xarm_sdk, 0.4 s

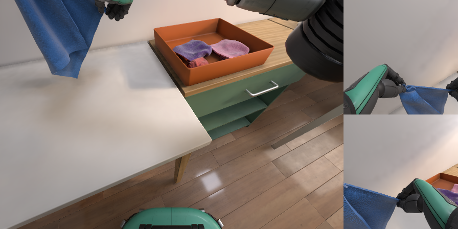R 677 188 989, 48 59 -65, 86 -46 22, 0, tips 12 43 125, 22 51 126, 2 51 126, -12 47 122, -27 49 109. L 621 288 1125, 41 16 -90, -83 -34 -44, 0, tips 15 -42 126, 21 -55 127, 1 -52 127, -13 -47 122, -28 -49 109. Base. Head 0 32. Camera 247 0 1083, 59 0 -81, 0 -100 0
right.set_servo_cartesian([676.8, 187.5, 989.3, 161.2, -46.3, 76.0])
right.set_gripper_position(0)
right.move_thumb(12.5, 42.5, 124.8)
right.move_index(22.0, 51.5, 126.0)
right.move_middle(1.7, 50.6, 125.8)
right.move_ring(-12.3, 47.1, 121.8)
right.move_little(-27.1, 48.8, 109.5)
left.set_servo_cartesian([620.7, 288.0, 1124.8, -153.9, -0.4, -68.3])
left.set_gripper_position(0)
left.move_thumb(14.7, -41.7, 125.5)
left.move_index(21.1, -55.2, 126.9)
left.move_middle(0.8, -52.4, 126.7)
left.move_ring(-12.7, -47.0, 121.5)
left.move_little(-27.9, -49.1, 109.1)
base.move(0.0, 0.0, 0.0)
head.move(-0.1, 32.0)

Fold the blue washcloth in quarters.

right.set_servo_cartesian([667.8, 165.9, 995.6, 160.1, -42.5, 78.7])
right.set_gripper_position(3)
right.move_thumb(19.4, 79.5, 104.8)
right.move_index(18.7, 29.7, 115.5)
right.move_middle(4.6, 40.3, 120.3)
right.move_ring(-12.3, 47.0, 121.8)
right.move_little(-27.1, 48.7, 109.5)
left.set_servo_cartesian([614.7, 273.3, 1122.5, -154.7, 0.3, -76.3])
left.move_thumb(19.5, -80.0, 104.5)
left.move_index(18.8, -31.6, 116.0)
left.move_middle(4.6, -38.9, 119.3)
left.move_ring(-12.5, -47.3, 122.0)
left.move_little(-27.8, -49.8, 109.1)
base.move(0.0, 0.1, 0.0)
